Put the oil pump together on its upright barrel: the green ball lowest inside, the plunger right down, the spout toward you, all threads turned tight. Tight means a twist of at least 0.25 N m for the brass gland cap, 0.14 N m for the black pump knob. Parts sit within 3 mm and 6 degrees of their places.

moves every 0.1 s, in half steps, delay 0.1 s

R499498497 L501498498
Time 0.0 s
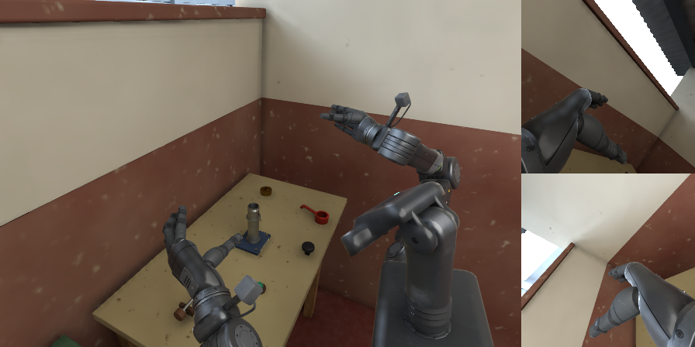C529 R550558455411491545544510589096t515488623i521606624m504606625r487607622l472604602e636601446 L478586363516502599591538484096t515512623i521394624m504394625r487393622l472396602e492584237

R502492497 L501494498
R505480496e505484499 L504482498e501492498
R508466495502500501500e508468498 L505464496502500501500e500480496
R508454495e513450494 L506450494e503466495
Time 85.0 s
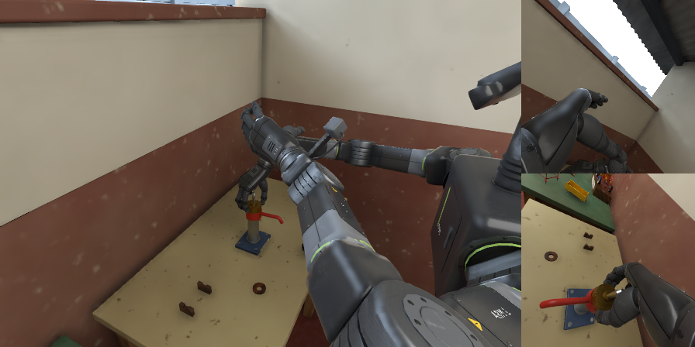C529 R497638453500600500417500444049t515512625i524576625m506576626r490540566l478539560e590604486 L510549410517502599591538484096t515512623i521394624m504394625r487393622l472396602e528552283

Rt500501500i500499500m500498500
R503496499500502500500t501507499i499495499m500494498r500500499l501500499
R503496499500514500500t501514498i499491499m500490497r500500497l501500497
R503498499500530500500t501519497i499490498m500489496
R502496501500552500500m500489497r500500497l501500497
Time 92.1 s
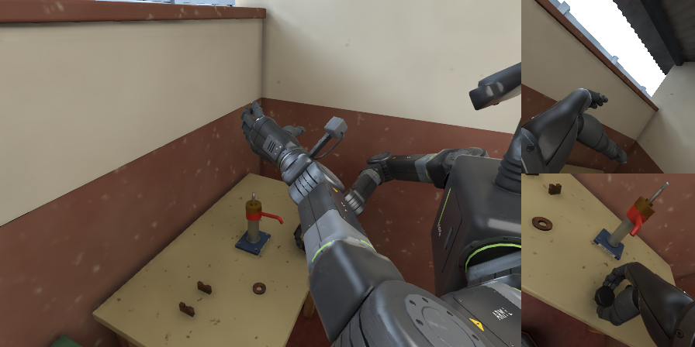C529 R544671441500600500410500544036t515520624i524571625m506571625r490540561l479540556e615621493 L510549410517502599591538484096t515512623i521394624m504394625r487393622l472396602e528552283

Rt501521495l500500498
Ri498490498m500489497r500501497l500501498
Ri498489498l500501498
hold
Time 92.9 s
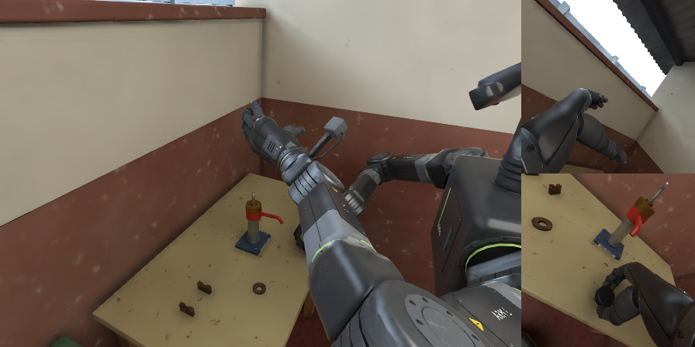C529 R544670441500600500410500544036t515520624i523571626m506570625r490542556l478541551e615621493 L510549410517502599591538484096t515512623i520394624m504404625r487399622l472397603e528552283

Lm502541453r502553451l507562471
Li498500500m502517465r502525452l505540452
Lr501504474l502513464
Ll500500483
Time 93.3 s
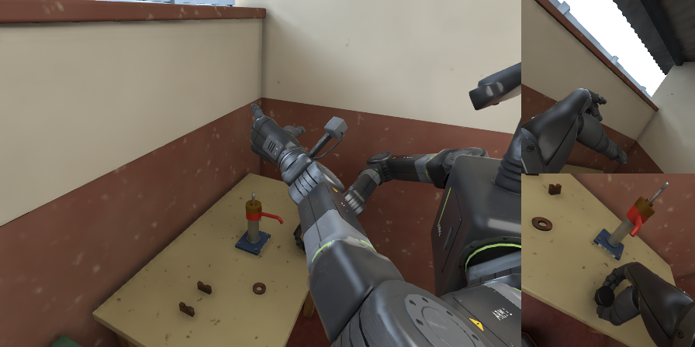C529 R544670441500600500410500544036t515520624i523571626m506570625r490543555l478541551e615621493 L510549410517502599591538484071t515512623i516395624m506456577r490460571l479462569e528552283

Lr500500498l500499496
R500490500 L499506502t500495501i500505501r500500498l500499497
R500478500e492486505 L497522505499500497500t500489501i500511501e497498510
R500452500500494500500e494472510 L488554512498500492500t500488501i500512501e487506518
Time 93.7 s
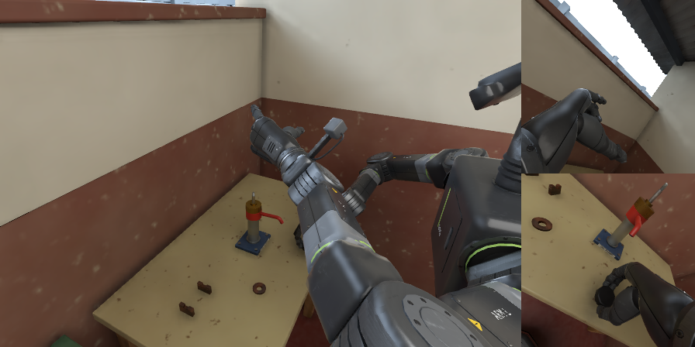C529 R544670441500600500410500544036t515520624i523571626m506570625r490543555l478541551e615621493 L510550410517502599591538484066t515509624i515398625m506457575r490460567l478461560e528553283

R500422500500484500500e499456518 L480588521497500486500t500487500i500512500e472528527
R500396500500470500500e506440525 L473614528496502484500t500488500i500513500e459552536
R497378501500454500500e515426530 L470630531497502482500t500487500i500513500e456566541
R492370502500444500500e517422529 L470636531497500482500t500487500i500513500
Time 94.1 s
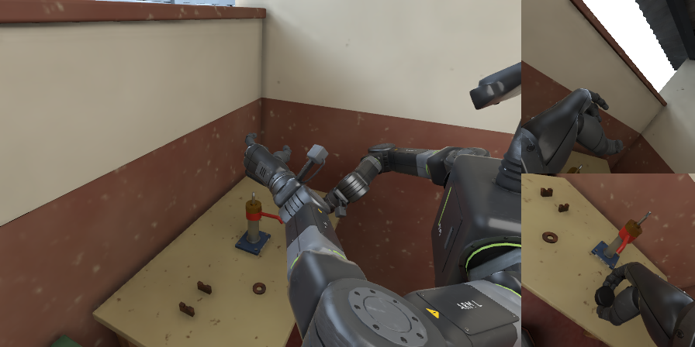C529 R544654441500600500405500531036t515520624i523571626m506570625r490543555l478541551e615613496 L506568415517502598594529483042t515493624i515415625m506457575r490460566l478461560e523558288

R484368504500442500500e514426523 L470636531495500481500t500489500i500512500
R473370507500440500500e503434514 L471634529494500482500t500491500i500506500
R459372510500440500500e490440508 L471634529494502482500t500493500i500504500
R445388513499440502500 L468638530495502481500t500499500i500504500m500500499e479592541
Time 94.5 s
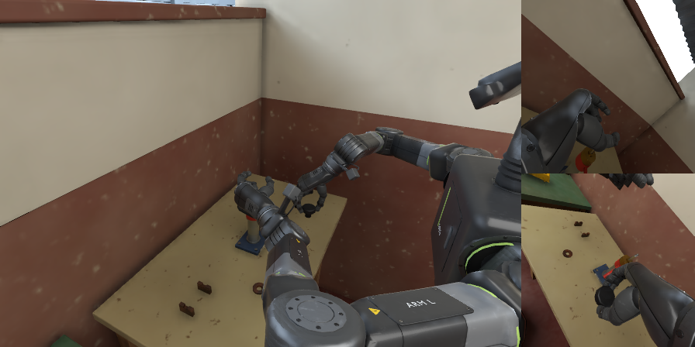C529 R539628443500600501400500491036t515520624i523571626m506570625r490543555l478541551e617598501 L499596421518503598597517482022t515479624i516428625m506457575r490460566l478461560e515572297

R430412516497442501500 L468636530495500481500t501487497i502518496m500500498r500500498l501500498
R418442520500444500500t501522495 L473628537497500482500t500498500i500502500m500499500r500499500l501500500
R414472522500450500500 L484610553497500486500t501489498i501508498m500500499r500500499l501500499
R414492522499454502500 L496580568496500491500t499504501i498492502m500500501r500500501l500500501
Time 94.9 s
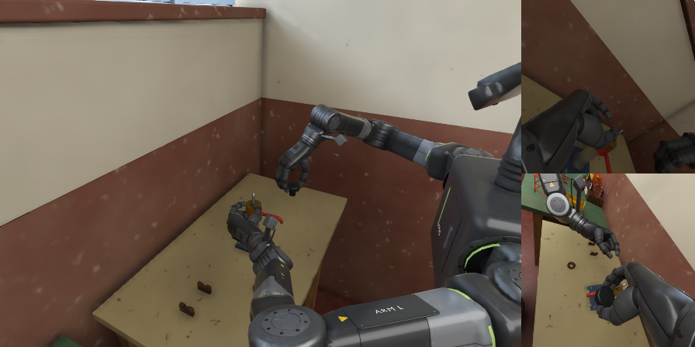C529 R524613446500600500411501454036t515520624i523571626m506570625r490543555l478541551e608591499 L493623428520503598598504480011t516472624i516437624m506456574r490460565l479461559e512590306

R415502523499458502500 L510544576
R415506523501460503500 L515518575
R416506522502460501500 L517506564
R427504519502466501500 L512500549i500499500
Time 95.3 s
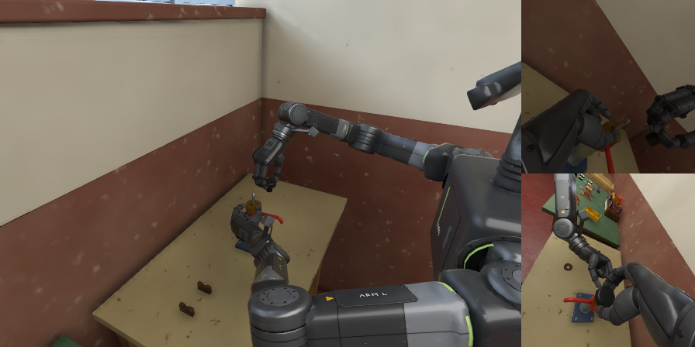C529 R507614451500600499428500430036t515520624i523571626m506570625r490543555l478541551e594592491 L495632443520503598598500480016t515475624i515432625m506457574r490460566l479461560e511598321

R446502512501474503500 L509498538
R468500506501486503500 L510498534
R487498502502494501500 L511498532
R499496502 L509498524
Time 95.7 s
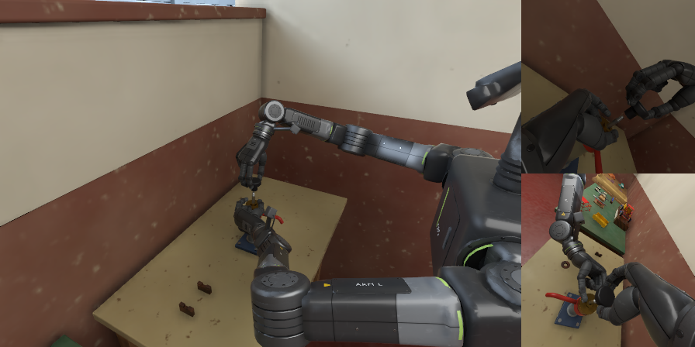C529 R497615453500600499440500420036t515520624i523571626m506570625r490543555l478541551e582590482 L496632452520503598598500480016t515475624i515431625m506457574r490460566l479461560e512599330

L504498512
hold
hold
hold
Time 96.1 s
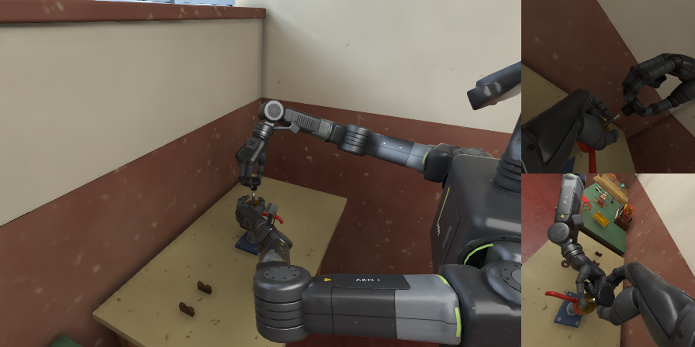C529 R497614454500600500441500419036t515520624i523571626m506570625r490543555l478541551e581590482 L497632454520504598598501480016t515475624i515431625m506457574r490460566l479461560e512600333

hold
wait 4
R502498497 L502494497
R503496495 L503494495
hold
